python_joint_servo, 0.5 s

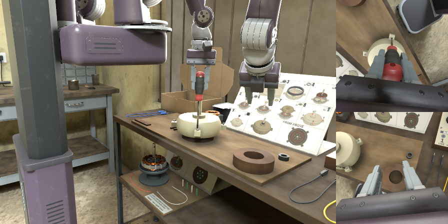R joints 40 36 31 120 121 43 -10, 388 -293 221, 58 28 -76, 45 -89 2, 46. L joints -42 37 20 98 1 25 89, 353 -75 234, -1 0 -100, -74 68 1, 32. Torso joints 882. Base. Camera -242 -705 352, 57 78 -24, 81 -59 1
right.servo_j([0.700, 0.623, 0.543, 2.087, 2.105, 0.758, -0.175])
right.gripper.move(0.046)
left.servo_j([-0.731, 0.647, 0.347, 1.713, 0.011, 0.438, 1.547])
left.gripper.move(0.032)
torso.move(0.882)
base.move(0.000, 0.000, 0.000)

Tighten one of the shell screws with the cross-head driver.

left.servo_j([-0.733, 0.644, 0.356, 1.702, 0.004, 0.442, 2.701])
left.gripper.move(0.022)
